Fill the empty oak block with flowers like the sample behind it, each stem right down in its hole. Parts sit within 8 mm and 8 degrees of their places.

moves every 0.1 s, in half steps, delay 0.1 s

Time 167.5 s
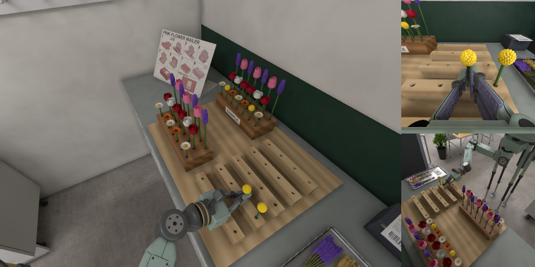C547 R530637310583533545548500412005e446610198

R500468500
R500454500e493460504
R500446500
R498442501
R496450501
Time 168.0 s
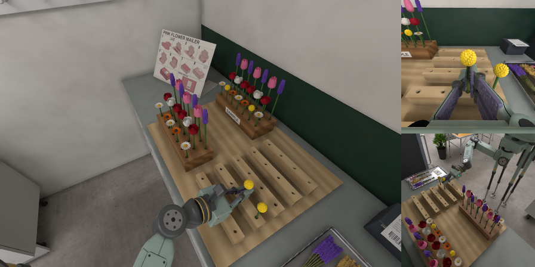C547 R530628310583533545548500412005e444603199

R482458508e491466505
R462464519e492464507
R441468530e497474509
R426472537e510504511
R411478544e515506520
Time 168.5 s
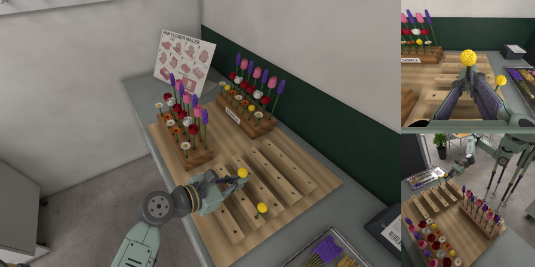C547 R522617313583533545548500412005e442594200

R408482548
R406486553
R401488558e532502552
R402492560e536502564
R405494561e532490578
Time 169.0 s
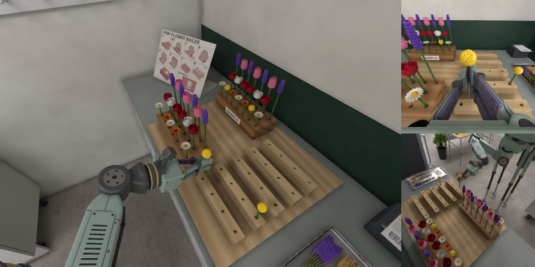C547 R497612327583533545548500412005e447593209

R410494566e537500593
R412498572e536500606
R418500576
R422500581
R426500588
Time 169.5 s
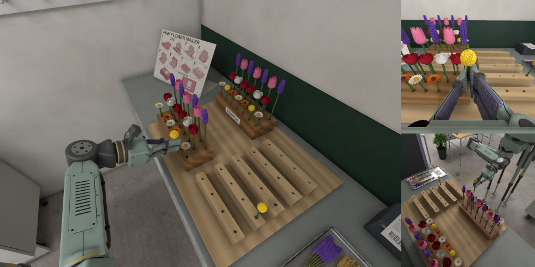C547 R474611345583533545548500412005e456592233

R435504589
R439506594
R444508597
R451508601
R460510600e470500605
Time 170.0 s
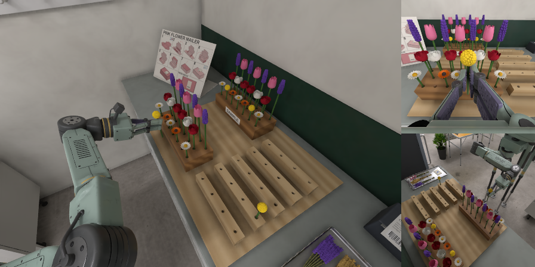C547 R456612370583533545548500412005e455587267

R471514596e468504593
R485516587
R501520578
R513524563
R522522541
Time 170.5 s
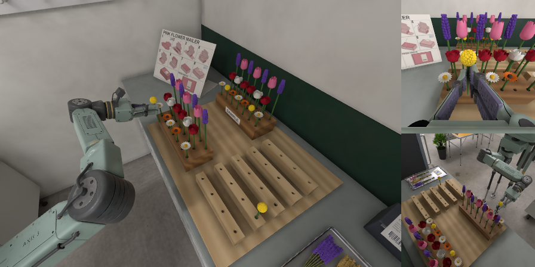C547 R450615392583533545547500412005e447589291

R525518525
R518512511
hold
hold
hold
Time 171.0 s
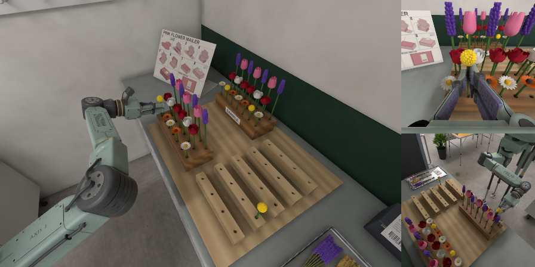C547 R454619401583534545548500412005e447593294

R500506500
R500512500
R500524500
R500536500
R500548500
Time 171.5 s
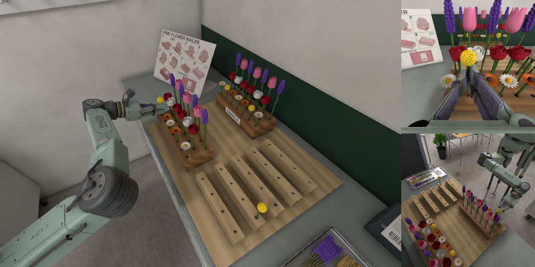C547 R454622401583533545548500412005e447594294

R500552500
R500544500
R500534500
R500518500
hold
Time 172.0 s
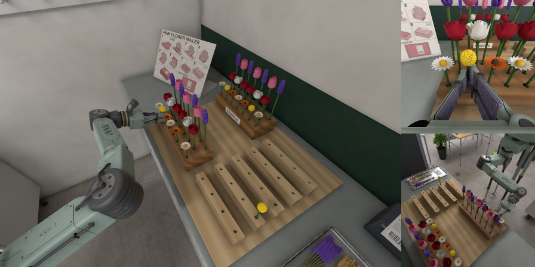C547 R454634401583533545548500412005e448600296

hold
hold
R500500500500500500518
hold
hold
hold
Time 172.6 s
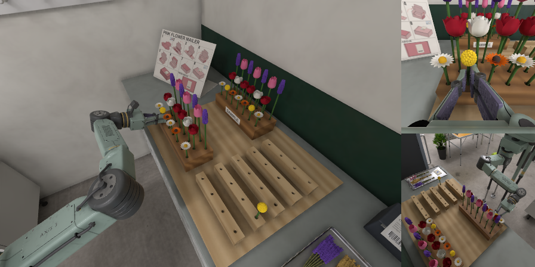C547 R454634401583533545548500412009e448600296

hold
hold
R490496495
R473494488
R459490478
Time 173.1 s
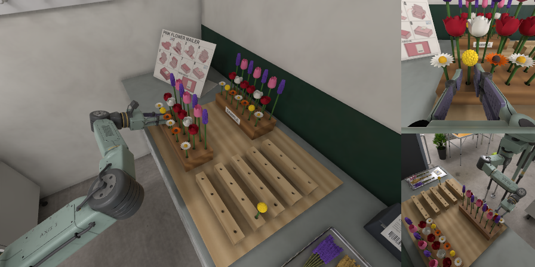C547 R453634400583533545548500412024e448600296

R451486466
R460484450e501478485
R475486432
R497488417
R520492403
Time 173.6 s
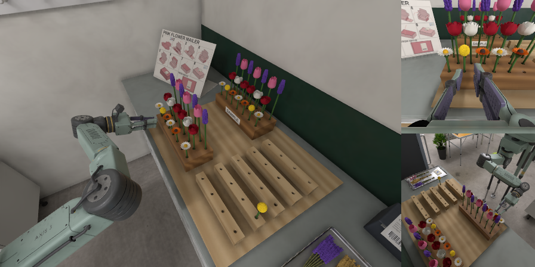C547 R443631389582533546549500413024e449596292

R538492394
R552496398
R561498399
R565500404e518494372
R568502406e509496368
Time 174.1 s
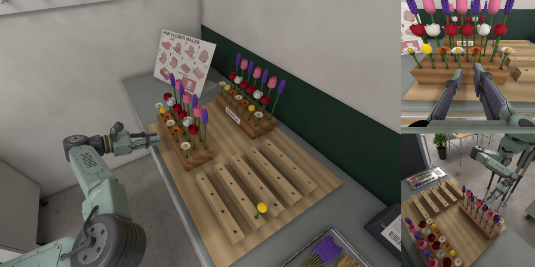C547 R453629363582533546549500413024e458593265

R569502405e497502366
R569504409e489510367
R573502410e478514364
R572502413e467516370
R572504413e458520373
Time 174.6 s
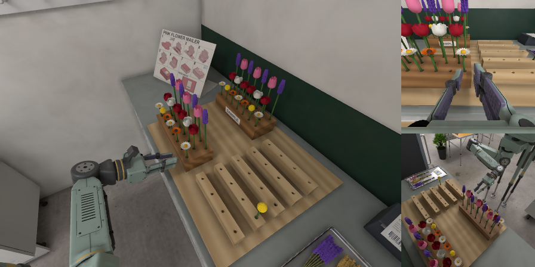C547 R471630338583533545548500412024e456595228

R572504413e450522375
R572504413e443524386
R576504411e437522399
R575504416e437520413
R580504416e440520427
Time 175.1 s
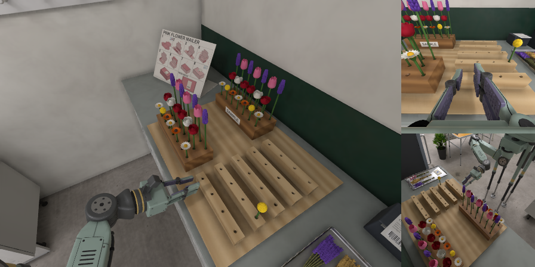C547 R491631315583533545548500412024e442600197

R581506420e446518440
R587508425e456512456
R592510434e469508470
R595512449
R597514470
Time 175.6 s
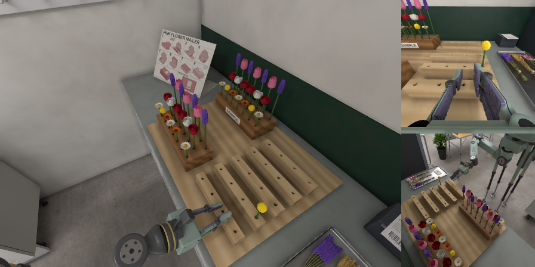C547 R513632294583533546548500412024e429604183

R588514498e535508528
R578514520e548508543
R559512531e546508544
R537510528
R518506517
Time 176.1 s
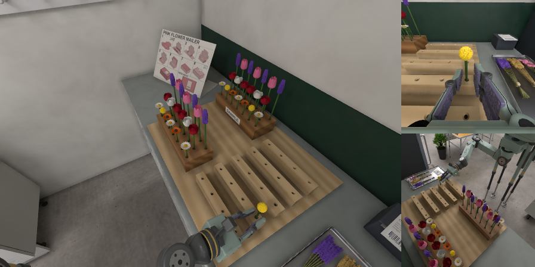C547 R535636293582534546548500412024e437607189

R507502508
hold
hold
hold
hold
R498498501500500500482
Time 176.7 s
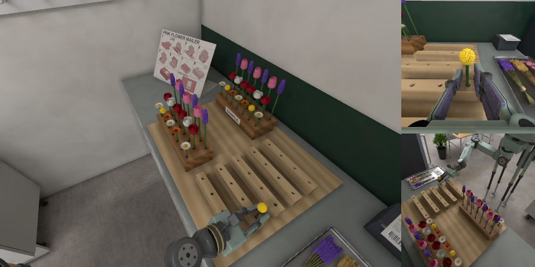C547 R538637295583533545548500412024e439608191

hold
R500500500
hold
hold
hold
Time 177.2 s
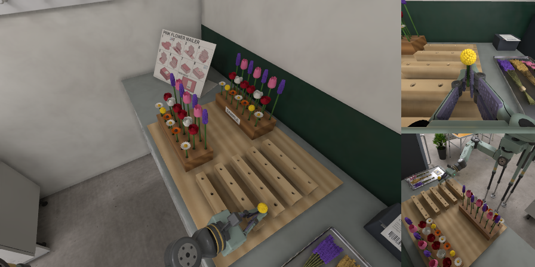C547 R538637296583533545548500412005e439608191

R500498500
R500484500
R500468500
R500452500
R500444500e488444508
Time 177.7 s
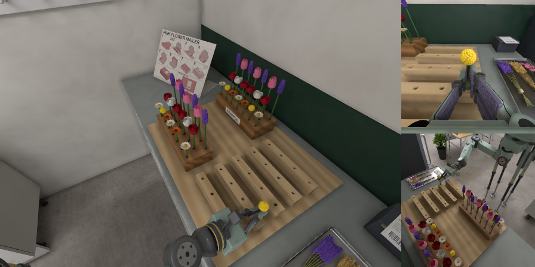C547 R538634296583533545548500412005e439605191

R500444500e488448508
R496450501e493472504
R480458511e496492499
R459460522e496490501
R433464539e497488503
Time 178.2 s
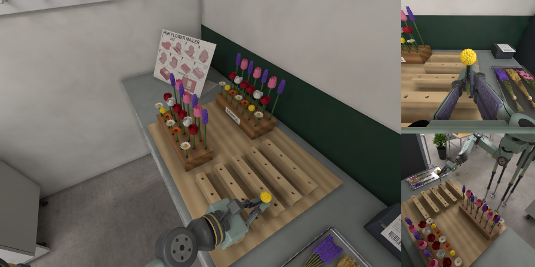C547 R536620296583534545548500412005e437596192

R418470551e508508506
R407480556e515510512
R405486557e515494520
R400488561e516480530
R403494564e530496540
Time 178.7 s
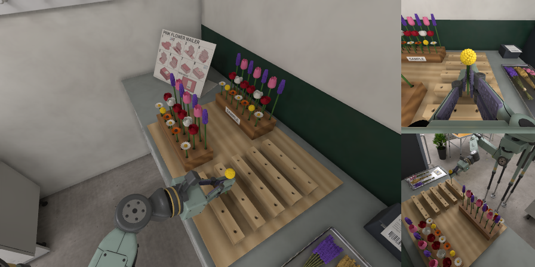C547 R514613309583533545548500412005e438595195

R407498563e540510550
R406500565
R410500566
R410502572e549500589
R415506579e551502607
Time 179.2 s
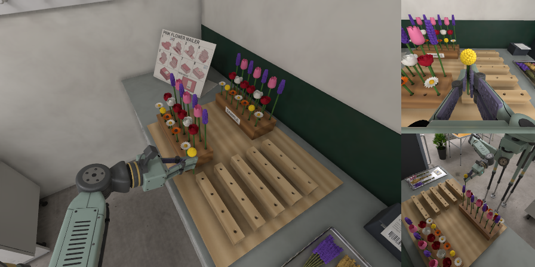C547 R486612328583533545548500412005e447593208

R427510584e538486614
R443512589e525476618
R463516590
R490520583
R511522570
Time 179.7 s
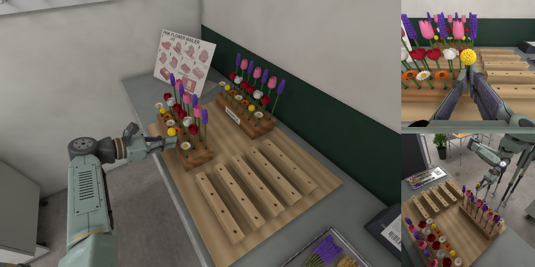C547 R472615349583533545548500412005e457590238

R523520549
R524518528
R518510511
hold
hold
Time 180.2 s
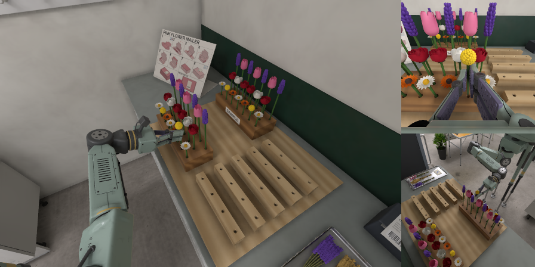C547 R476619361583533545548500412005e459593249

hold
R499508498
R499516498
R500526500
R500536500
R500548500e504516507
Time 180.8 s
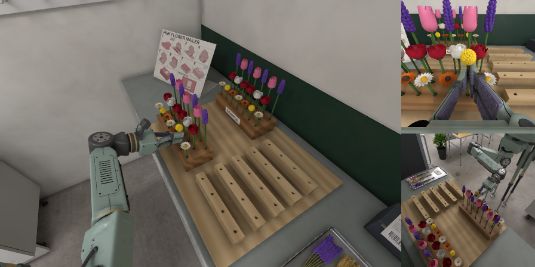C547 R476622360583533545548500412005e459595249

R500552500e505516509
R500544500
R500532500
R500518500
hold
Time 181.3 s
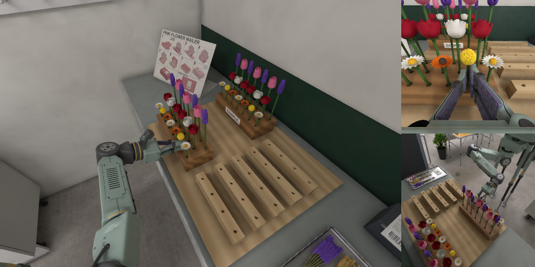C547 R476634360583533545548500412005e461599250

hold
R500500500501500502518
hold
hold
hold
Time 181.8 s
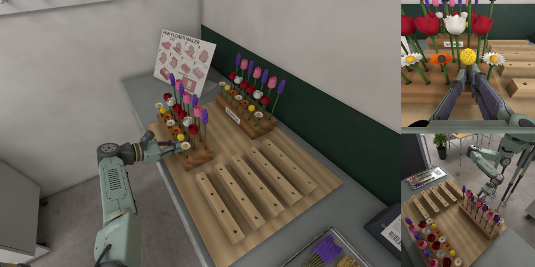C547 R476635360582534545548501412013e461600250

hold
hold
R497500499
R485494492
R469486483
R448478471
